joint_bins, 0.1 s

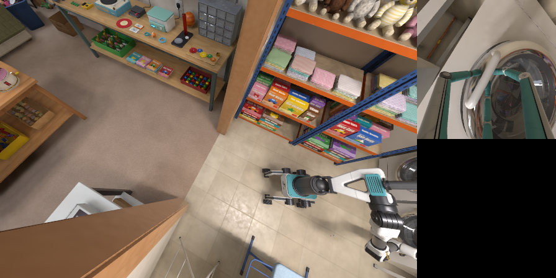R joints 60 41 -40 65 -15 -22 -16, 954 -490 439, 88 -19 -43, 21 98 0, 25, tips 0 -20 199, 18 10 199, -12 11 197. Torso joints 14. Base. Camera -1004 -171 1848, 1 37 -93, 99 10 5

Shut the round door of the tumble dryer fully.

129 128 127 127 129 129 128 49 128 127 128 128 128 128 125 128 129 128 128 128 128
